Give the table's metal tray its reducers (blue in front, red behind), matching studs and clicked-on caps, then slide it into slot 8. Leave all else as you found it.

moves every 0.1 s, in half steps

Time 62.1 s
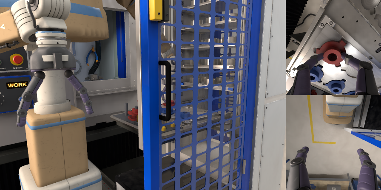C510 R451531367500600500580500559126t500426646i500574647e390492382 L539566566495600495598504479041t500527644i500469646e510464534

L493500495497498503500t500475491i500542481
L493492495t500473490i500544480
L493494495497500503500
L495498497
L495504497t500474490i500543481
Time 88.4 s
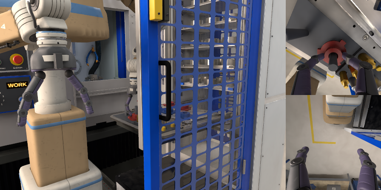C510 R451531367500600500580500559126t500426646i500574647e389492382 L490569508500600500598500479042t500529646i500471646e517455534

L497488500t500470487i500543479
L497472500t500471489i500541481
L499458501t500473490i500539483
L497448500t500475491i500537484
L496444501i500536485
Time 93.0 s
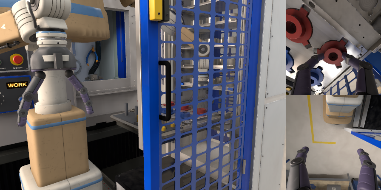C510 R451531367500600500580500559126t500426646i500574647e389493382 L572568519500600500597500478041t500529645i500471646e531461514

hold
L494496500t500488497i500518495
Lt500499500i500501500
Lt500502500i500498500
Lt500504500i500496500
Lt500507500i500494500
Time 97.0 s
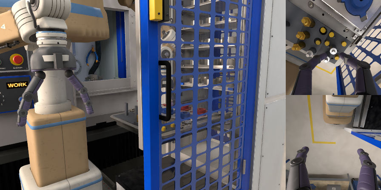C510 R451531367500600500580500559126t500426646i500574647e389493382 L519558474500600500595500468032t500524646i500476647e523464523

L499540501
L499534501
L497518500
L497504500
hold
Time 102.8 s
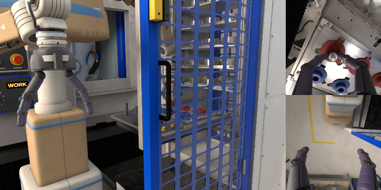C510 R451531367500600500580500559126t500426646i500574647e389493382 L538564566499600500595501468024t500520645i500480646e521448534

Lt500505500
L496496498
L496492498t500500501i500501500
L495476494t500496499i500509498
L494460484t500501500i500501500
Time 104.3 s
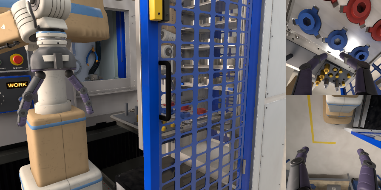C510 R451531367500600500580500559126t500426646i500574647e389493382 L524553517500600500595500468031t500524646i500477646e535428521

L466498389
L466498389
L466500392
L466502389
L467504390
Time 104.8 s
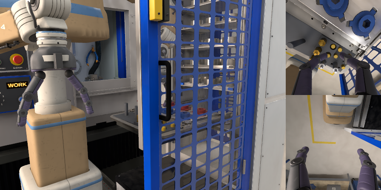C510 R451531367500600500580500559126t500426646i500574647e389493382 L517554491500600500595500468031t500524646i500477646e531443525

L468506395e474622467
L474512416
L480516441501500499500
L486510472501500499500
L492502491
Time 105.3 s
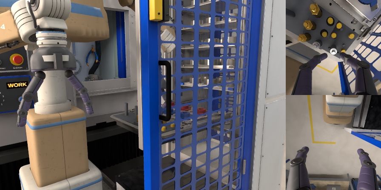C510 R451531367500600500580500559126t500426646i500574647e389493382 L511557469500600500595500469031t500524646i500477646e525465517

hold
hold
L499516501
L500532500
L499538501
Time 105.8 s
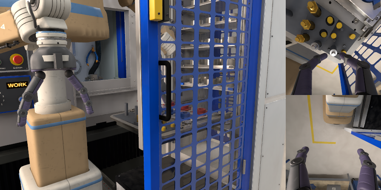C510 R451531367500600500580500559126t500426646i500574647e389493382 L511561469500600500595500468031t500524646i500477646e524467517

L499532501
L497518503
hold
L497498500
Lt500495500i500504500
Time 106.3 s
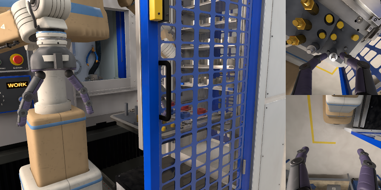C510 R451531367500600500580500559126t500426646i500574647e389493382 L511565470500600500595500468031t500524646i500477646e522469517

hold
Lt500495500i500504500
Lt500495500i500504500
Lt500499500i500502500
Lt500488495i500518493
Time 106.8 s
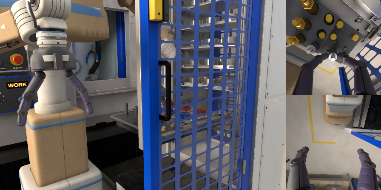C510 R451531367500600500580500559126t500426646i500574647e389493382 L511565469500600500595500468021t500518646i500481647e522469517

Lt500476488i500535481
Lt500469482i500543472
L497492500t500471483i500541473
L497478503t500470483i500543472
L502462509t500469483i500544471
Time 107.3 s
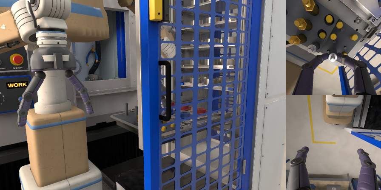C510 R451531367500600500580500559126t500426646i500574647e389493382 L511563470500600500595500468017t500516645i500483646e523468517

L519454537i500545470
L537456566
L548462588
L552470595
L555478598
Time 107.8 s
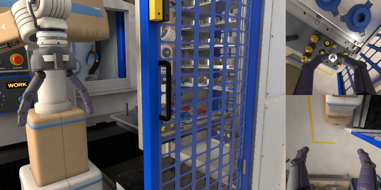C510 R451531367500600500580500559126t500426646i500574647e389493382 L522555488500600500595500468017t500516645i500483646e530446525

L556482597
L556484597
L558486598
L558490601
L556492600
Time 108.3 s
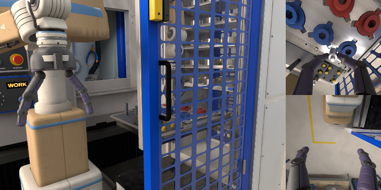C510 R451531367500600500580500559126t500426646i500574647e389493382 L537552513500600500595500468017t500516645i500483646e536426520

L555494598
L555494601
L555498598
L554502597
L541510576
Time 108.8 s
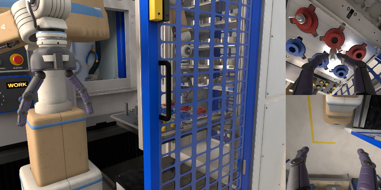C510 R451531367500600500580500559126t500426646i500574647e389493382 L552553538499600500595500468017t500516645i500483646e534429523

L527514551
L511508525
L502500509
hold
hold
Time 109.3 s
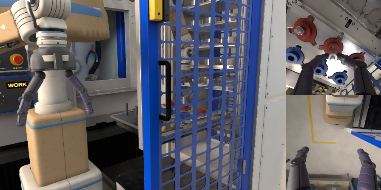C510 R451531367500600500580500559126t500426646i500574647e389493382 L555555542500600500595500468017t500516645i500483646e532434525

hold
hold
L497502503500500503500
L499510501500500506500
L499514501
L497510500
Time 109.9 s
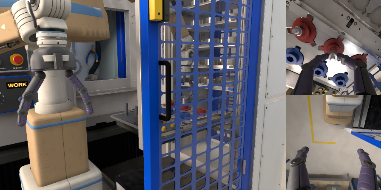C510 R451531367500600500580500559126t500426646i500574647e389493382 L555558543497600500595503468017t500516645i500483646e531438527

hold
hold
L496496501
hold
hold
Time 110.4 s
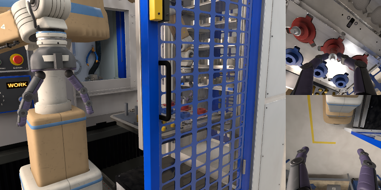C510 R451531367500600500580500559126t500426646i500574647e389493382 L555559543497600500595502468017t500516645i500483646e530439527

L497508500
L499520501
L499522501
L497516500t500477488i500536479
Lt500492497i500514495
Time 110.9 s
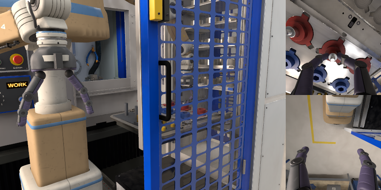C510 R451531367500600500580500559126t500426646i500574647e389493382 L555564543497600500595503468017t500516645i500482646e528445528

Lt500501500i500499500
Lt500503500i500497500
L496496501t500504500i500496500
Lt500506500i500495500
Lt500506501
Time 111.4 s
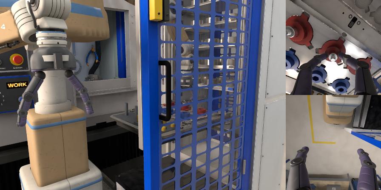C510 R451531367500600500580500559126t500426646i500574647e389493382 L555564543497600500595502468027t500522645i500478646e528445528

hold
L497492500t500501501i500500501
L495476497
L488458489i500501500
L467448465499498499500
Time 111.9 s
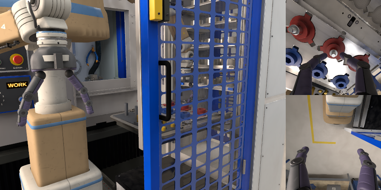C510 R451531367500600500580500559126t500426646i500574647e389493382 L554559541498600500595502468032t500525646i500476647e530440527

L444450440499494499500
L428460422500492500500
L423472416500492500500
L422480414499494501500
L424486417499494501500
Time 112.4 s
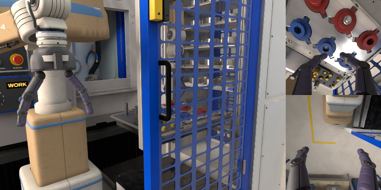C510 R451531367500600500580500559126t500426646i500574647e389493382 L536551521499600500597501474032t500525646i500476646e536425520

L424490415497494500500
L424492415499494499500
L423496413500494500500
L422498414500494500500
L422502414500494500500
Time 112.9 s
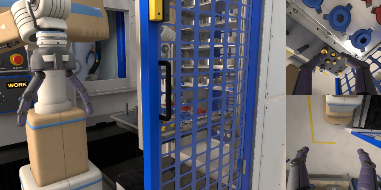C510 R451531367500600500580500559126t500426646i500574647e389493382 L517551500500600500598500480032t500525646i500476646e535429522

L423506416500494500500
L426510416500494500500
L433516421500494500500
L446524436500494500500
L462526457
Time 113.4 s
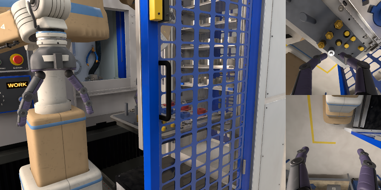C510 R451531367500600500580500559126t500426646i500574647e389493382 L501555481500600499599500485032t500525646i500476646e525456525

L478518482
L490506495501500499500
hold
hold
L499516501
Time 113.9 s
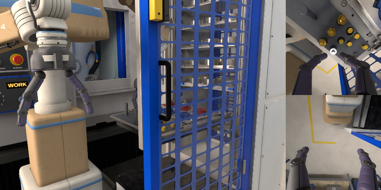C510 R451531367500600500580500559126t500426646i500574647e389493382 L500557479500600500599500485032t500525646i500476646e523461524

L499532501
L499540501
L497532500
L497518500
hold
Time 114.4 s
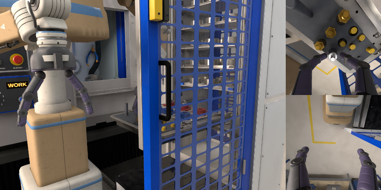C510 R451531367500600500580500559126t500426646i500574647e389493382 L500566479500600500599500485032t500525646i500476646e520466524

hold
Lt500494500i500505500
hold
Lt500494500
Lt500496500i500505500
Lt500493498i500510497
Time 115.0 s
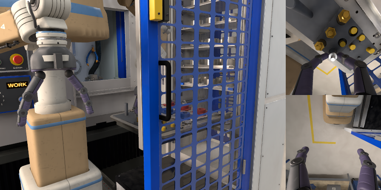C510 R451531367500600500580500559126t500426646i500574647e389493382 L500565479500600500599500485021t500518647i500481647e520466524

Lt500481491i500528487
L497494500t500471483i500541474
L496478501t500474486i500538478
L500460503
L519446513t500474486i500540476
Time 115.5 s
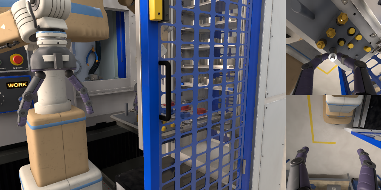C510 R451531367500600500580500559126t500426646i500574647e389493382 L501560479500600500599500485017t500516645i500482646e521463525

L545442527t500473486
L570450543
L587460554
L596472557
L599478557
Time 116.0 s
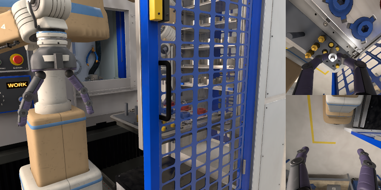C510 R451531367500600500580500559126t500426646i500574647e389493382 L521551491500600500599500485017t500516645i500482646e532439524

L600482556
L599486557
L601490560
L600492561t500474487i500539477
L600496559
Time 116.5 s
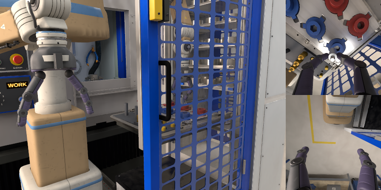C510 R451531367500600500580500559126t500426646i500574647e389493382 L545549504500600500599500485017t500516645i500482646e536425520

L600500559
L596506557
L596512557
L569520545
L542526530
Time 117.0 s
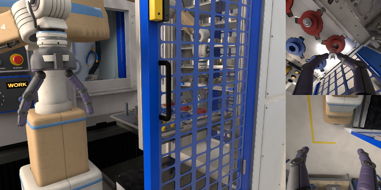C510 R451531367500600500580500559126t500426646i500574647e389493382 L571553519499600499599500485017t500516645i500482646e533439523

L516518512
hold
hold
hold
hold
hold
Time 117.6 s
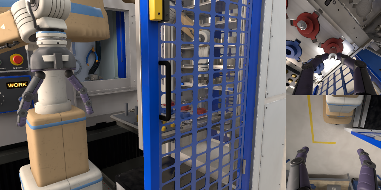C510 R451531367500600500580500559126t500426646i500574647e389493382 L572555519500600500599500485017t500516645i500482646e532446522

hold
L494494500
hold
hold
L497500503499500501500
L497508503498500504500
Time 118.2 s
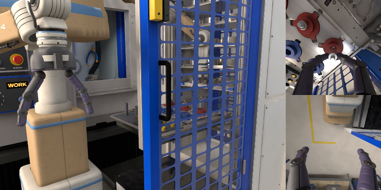C510 R451531367500600500580500559126t500426646i500574647e389493382 L572555520500600500599500485017t500516645i500482646e532447522

L496512501
L496510498
L494504500
hold
hold
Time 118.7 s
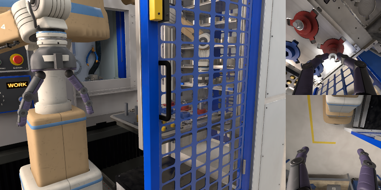C510 R451531367500600500580500559126t500426646i500574647e389493382 L572559520498600499599502485017t500516645i500482646e532452519

hold
L494506500
L496520501
L494522500
L494516500t500481491i500531485
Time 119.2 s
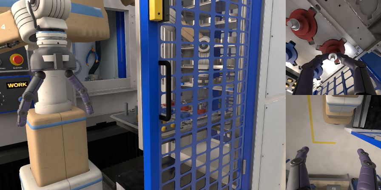C510 R451531367500600500580500559126t500426646i500574647e389493382 L573563520498600499599502485017t500516645i500482646e532456516

Lt500493497i500511496
L496498501t500501500i500499500
L496494501t500503500i500497500
Lt500504500i500496500
Lt500507500i500494500
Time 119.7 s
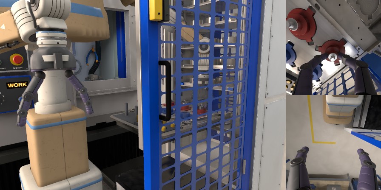C510 R451531367500600500580500559126t500426646i500574647e389493382 L573564520498600499599502485026t500520645i500478646e532457515

Li500496500
hold
L494492500
L493476501
L493456501t500501500
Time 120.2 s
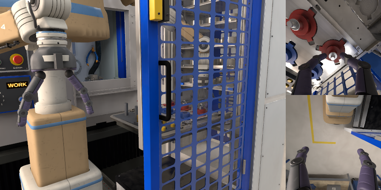C510 R451531367500600500580500559126t500426646i500574647e389493382 L573561520498600500599502485034t500525646i500475646e532456517

L483434499500502497500t500493498i500511497
L469420492500506497500t500498500i500502500
L445422480500510500500t500490497i500515495e529348496
L417432469497510503500t500502501i500497501
L400444471497508503500i500495502
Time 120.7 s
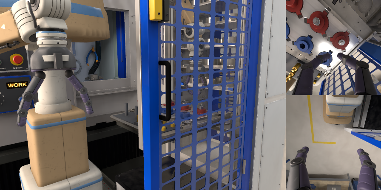C510 R451531367500600500580500559126t500426646i500574647e389493382 L563546516500600501598501479017t500518644i500485644e536425520

L394458471499508501500t500505502
L397474471497508500500
L395484472497508500500
L396494470499508501500
L397504468500510500500
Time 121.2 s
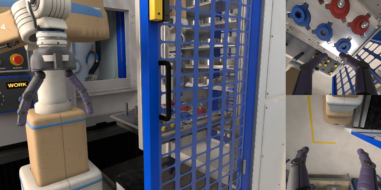C510 R451531367500600500580500559126t500426646i500574647e389493382 L535540508500600500596500472030t500523646i500477647e537414515

L397516468500510500500
L398526470500508500500
L407542473500508500500
L417556475500510500500
L442560482500508500500
